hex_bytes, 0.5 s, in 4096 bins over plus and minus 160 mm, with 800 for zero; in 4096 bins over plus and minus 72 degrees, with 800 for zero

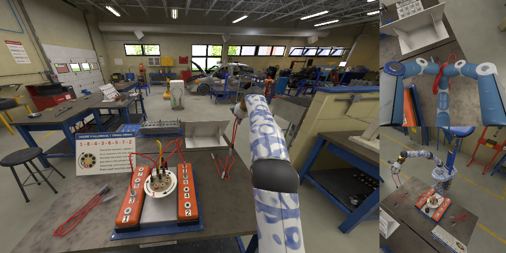R 286 292 690, 12 67 73, 71 46 -54, 4, tips 0 -14 133, 7 5 131, -5 4 131. Base. Camera 752, 0 46 89, 100 0 0

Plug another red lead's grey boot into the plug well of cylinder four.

800800800800800800FFF800800800800800800800800800800800800
